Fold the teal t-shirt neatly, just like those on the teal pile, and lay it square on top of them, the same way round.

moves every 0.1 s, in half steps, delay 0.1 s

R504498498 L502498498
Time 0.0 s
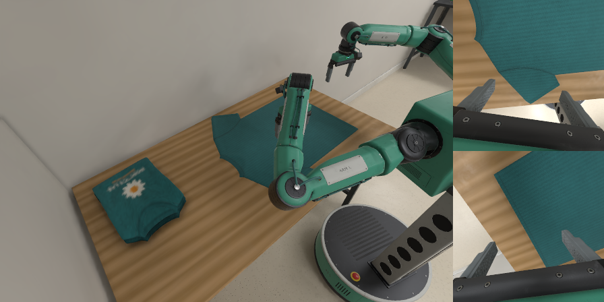C546 R628657522500600500407500463110e721615523 L554662431500600500593499536110e535642346

R504494498 L504494498
R502484500e496488500 L504484500e498484502
R502470500e496472500 L502468500e500468502
R502456498e496458500 L502454500e500454502
R504446498e496452498 L504446498e498450502
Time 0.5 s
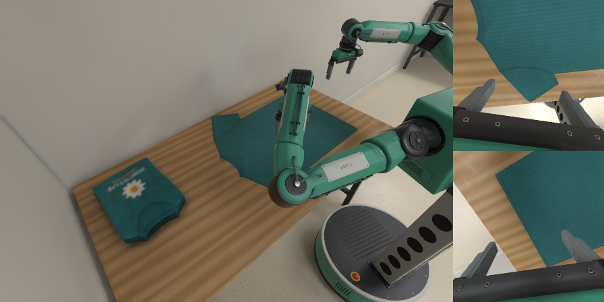C546 R628652522500600500407500463110e721612523 L554658431501600500593499536110e535639346

R504440498e496450498 L504440498e498448506
R504444498e496452498 L504444498e498450504
R502452500e496456498 L502452500e498454502
R502458500e496460498 L502458500e498456502
R502462498e496464500 L502460500e500460502
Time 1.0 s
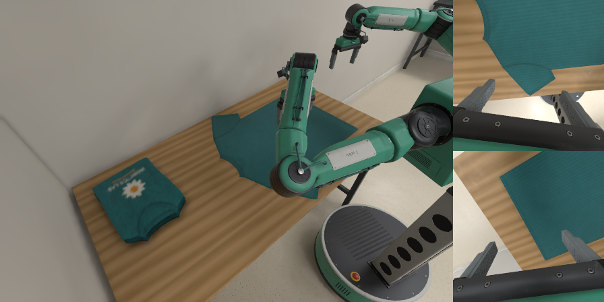C546 R628639522500600500407500463110e721599523 L554644431501600500593499536110e535626346

R504458498e496462500 L504458498e500458502
R504456498e498460500 L504456498e500458500
R504456498e498460500 L504456498e500456502
R502458500e496460500 L502456500e500456502
R502466500e496462500 L502464500e500456498
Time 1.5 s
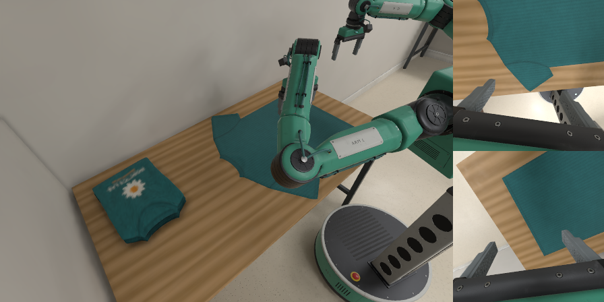C546 R628628522500600500407500463110e721588523 L554633431501600500593499536110e535615346

R504478498e498476500 L502478498e502470498
R504492498e498492500 L504492498
hold
hold
hold
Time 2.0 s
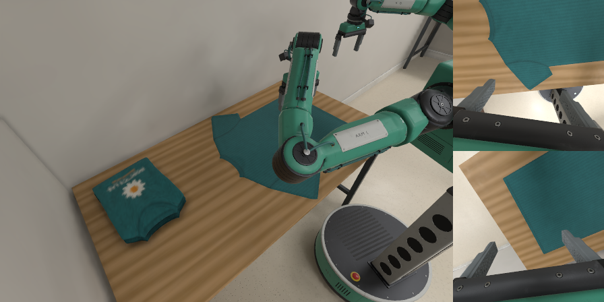C546 R628625522500600500407500463110e721582523 L554630431501600500593499536110e535609346

hold
R504496498 B499502504
B497507516
B493515533
B489523549
B486528560
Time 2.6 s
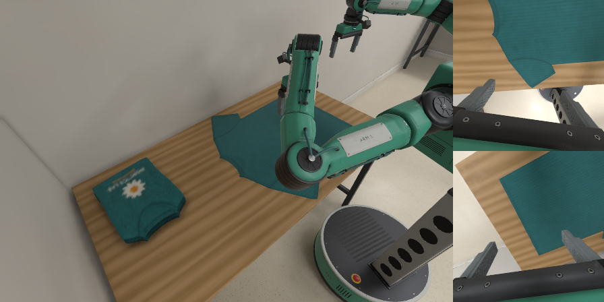C546 R621625518499600500409499459110e713582522 L551630423500600500591500541110e535609336

B485530564
B486528560
B489523550
B493515534
B496507516
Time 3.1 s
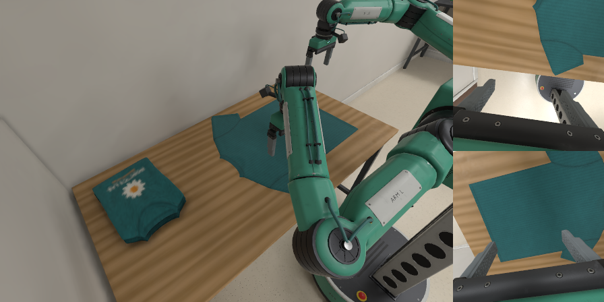C546 R584624485500600501420501441110e675582511 L536630378501600501581499559110e540609292

hold
hold
hold
hold
hold
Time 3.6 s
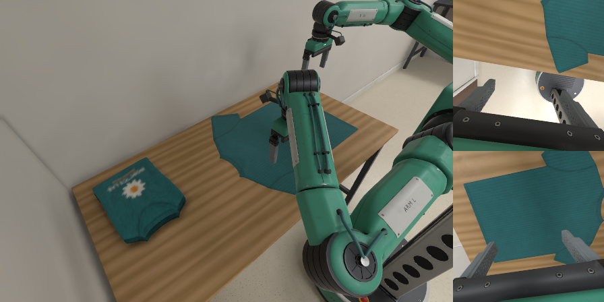C546 R581624482500600500421500438110e670582509 L536630374500600500579500561110e542609286

hold
hold
hold
hold
hold
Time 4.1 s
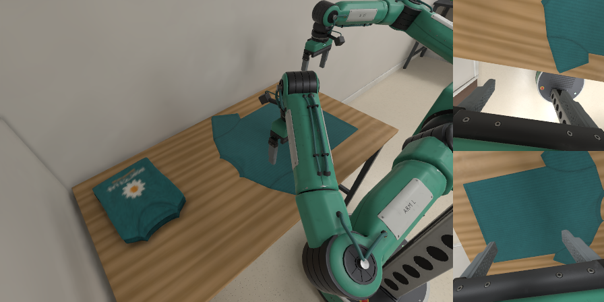C546 R581624482500600500421500438110e670582509 L536630374500600501579499561110e542609286

L494500498
L484500497500498502500
L468502498502494502500
L450504497502492502500
Re496500498 L430508494502490504500e498510502
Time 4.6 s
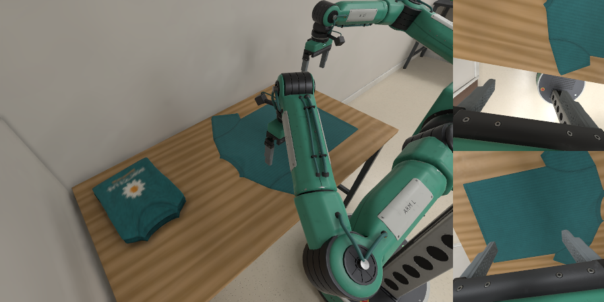C546 R581624482500600500421500438110e670582509 L532630373500600501578499563110e542609286

L413512493504488506500
L399512492504486506500
L393514491504486506500
L393512493504486508500
L393512493504484508500
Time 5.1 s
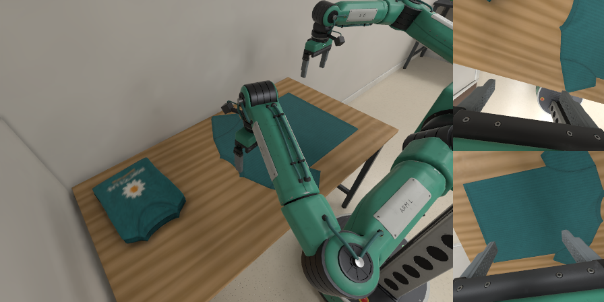C546 R581624482500600500421500438110e670582509 L507634372497600504571500571110e541610287

L393510491504484508500
L393512491504486508500
L393512493504486508500
L391512493504484508500
L391510491504484508500
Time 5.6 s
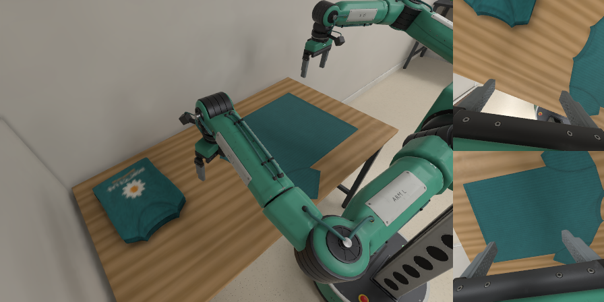C546 R581624482500600500421500438110e670582509 L478638369491599507561500580110e538606292

L393510491504486508500
L397510493504486508500e477452550
L403510494503486508500e476448558
L417502493503488508500
L438504496502492506500
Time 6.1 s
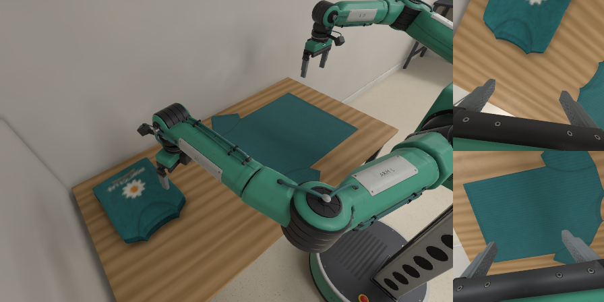C546 R581624482500600500421500438110e670582509 L450642367485598509549500587110e532595303

L460502497502494506500e486478537
L476500498502496504500e492478529
Le495490516
L500494502
hold
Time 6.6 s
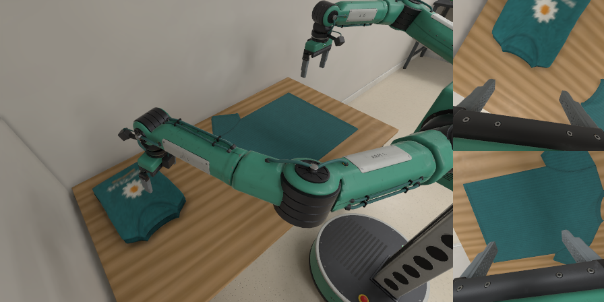C546 R581624482500600500421500438110e670582509 L439643366482598510545500589110e529590311

hold
L504498500
hold
L506496498
L508494497
hold
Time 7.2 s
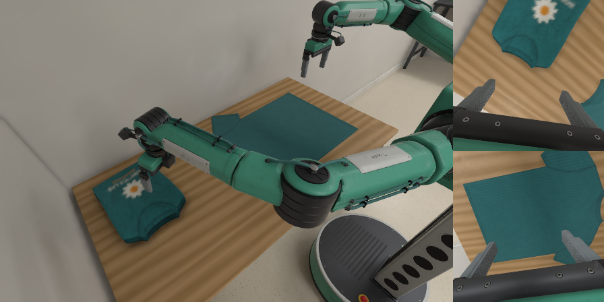C546 R581624482500600500421500438110e670582509 L439643366482598510545500589110e529590311

L506496500
hold
hold
L510500497500500500460
L516506495500502500460
L523514488498506500460
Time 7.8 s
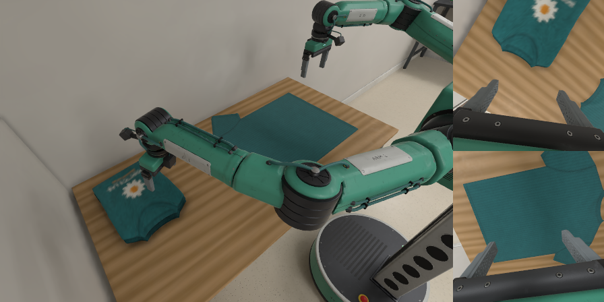C546 R581624482500600500421500438110e670582509 L440643366482598510545500589089e529591310

L533522482498510500467
L547532477498514498500
L558540472498518496500
L570548467496520496500
L578554465496522496500
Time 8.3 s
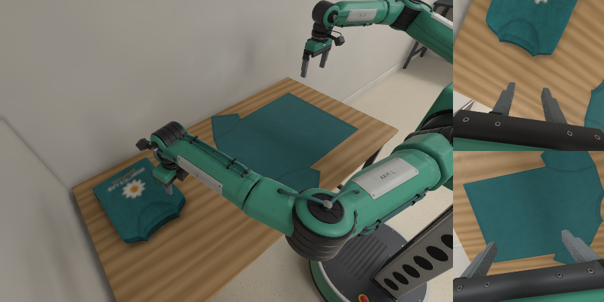C546 R581624482500600500421500438110e670582509 L451652360484598509555501583045e534598299

L584556467496524496500
L588556468496526496500
L590554470496526496500
L590552472496524496500e547566457
L591550474496524496500e548554461
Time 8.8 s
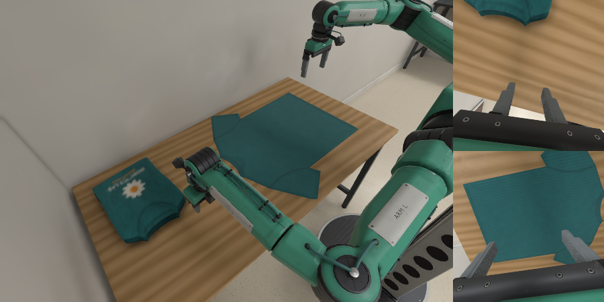C546 R581624482500600500421500438110e670582509 L472667352488599508572503569045e545619283

L591550474496526494500
L591548474496526494500
L591544478496524496500
L593544480496524496500
L595542484496524496500
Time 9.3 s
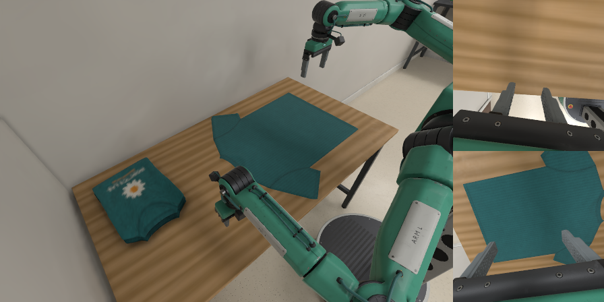C546 R581624482500600500421500438110e670582509 L496680345493600506586503551045e560634273

L597540488496524496500e555534476
L600540490496526496500e557544484
L600538494496526496500
L596536496496524496500
L590530496496520496500
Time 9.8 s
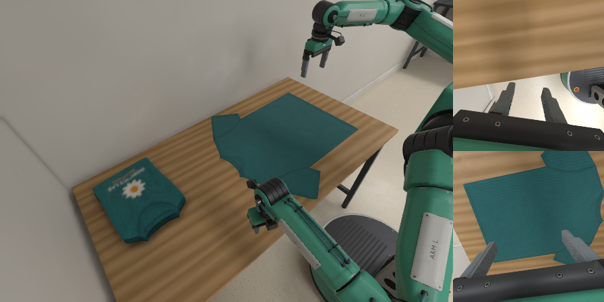C546 R581624482500600500421500438110e670582509 L521691342497600503595502530045e576645266

L578524497496518496500e541520489
L564520500498514496500e538534500
L550514501498512498500e530526500
L536508502498508498500
L522504501
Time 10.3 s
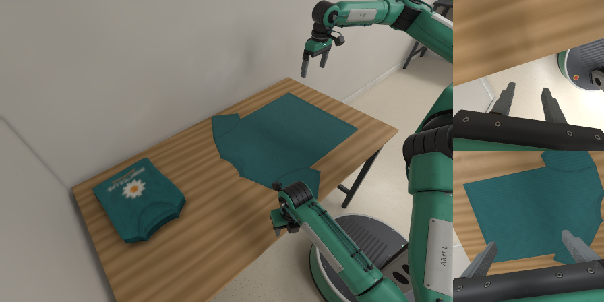C546 R581624482500600500421500438110e670582509 L538697342499600500599501516045e588650264

L512502499500502500500
hold
hold
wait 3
L500498500
hold
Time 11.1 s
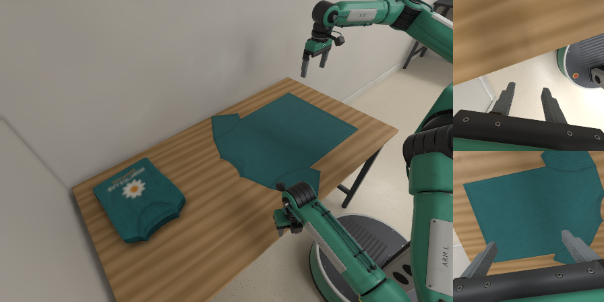C546 R581624482500600500421500438110e670582509 L540698342500600500599500515045e589650263

hold
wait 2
R502500496496502502500
R501504488492502504500
R499508480486504507500e504510506
R496510472480506507500e506510506
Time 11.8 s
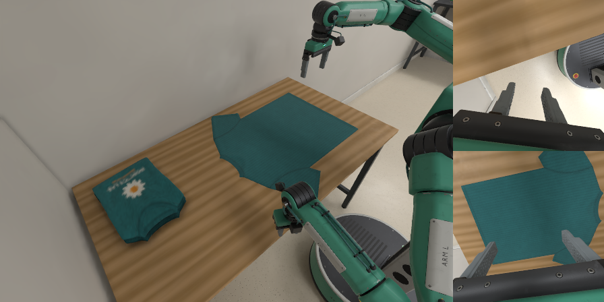C546 R581625481498600498421497439110e670583510 L539698342500600500599500515045e589650263

R494508466475510510500e511514509
R491508458467514512500e515520513
R489504453461516515500e517522515
R489502447455520515500e521526517
R486492443449524513500e525532518
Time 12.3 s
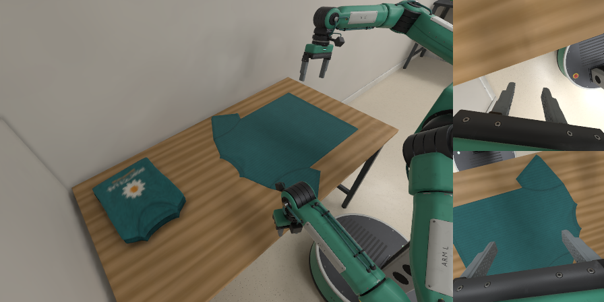C546 R578627471488596473417476451110e674587513 L539698342500600500599500515045e589650263

R484482443443530514500e529534520
R481470447437534512500e531536520
R481460453430538508500e533538520
R478452467426544505500e535544520
R477444483422548501500e539544520
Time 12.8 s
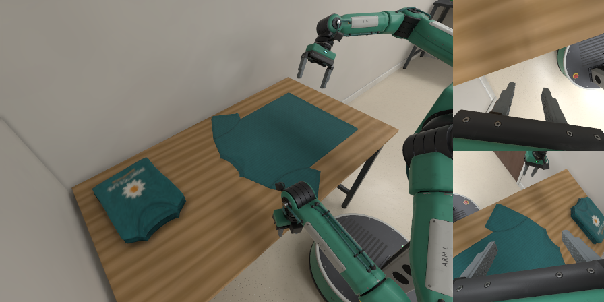C546 R573622457466568435413452496110e682595518 L539698342500600500599500515045e589650263

R476440504418552497500e545544519
R476440528415556493500e547542517
R475448554413560487500e547546515
R477460578409562482500e553550515
R482478599408562478500e555548513
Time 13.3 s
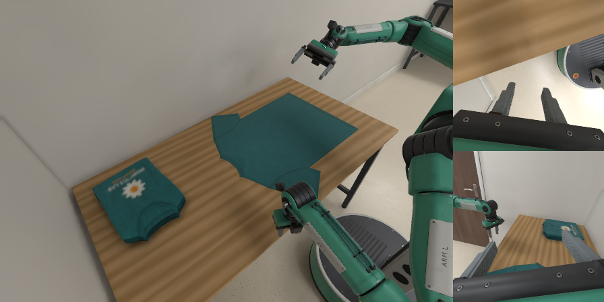C546 R566608460432517429427480565110e694605522 L540698342500600500599500515045e589651263

R491506617408564474500e553550509
R502532626408564470500
R516558631410566466500
R534588628413564461500e558538502
R552612619415564459500e558536500
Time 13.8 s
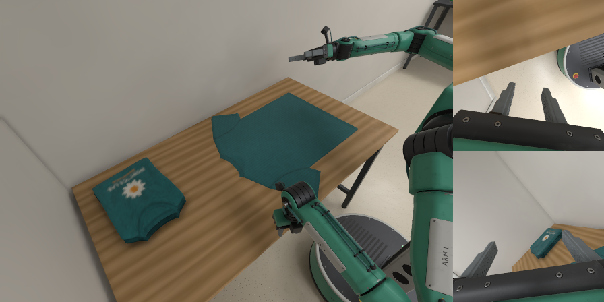C546 R564612491403497476479559578110e708616525 L540698342500600500599500515045e589650263

R569634604419564455500e558536498
R586642585425562453500e556530496
R602650564429560450500e554528495
R617650541435556450500e552524493
R629646518439552448500e548522491
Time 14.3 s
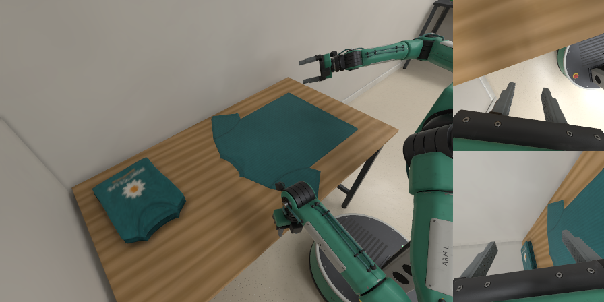C546 R582647517410537520540591513110e724625524 L540698342500600500599500515045e589650263

R636634499445550447500e544518491
R637618483451546447500e540516491
R636600471457540449500
R634584463461534450500
R628566458467530454500
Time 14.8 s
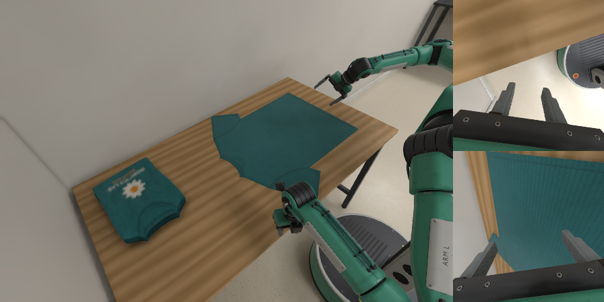C546 R617681516449583522567555450110e736630522 L540698342500600500599500515045e589650263

R615550457471526458500e530508492
R604538457476522461500e526510492
R590526462480518465500e518510493
R574518467484514471500
R556510474488510477500
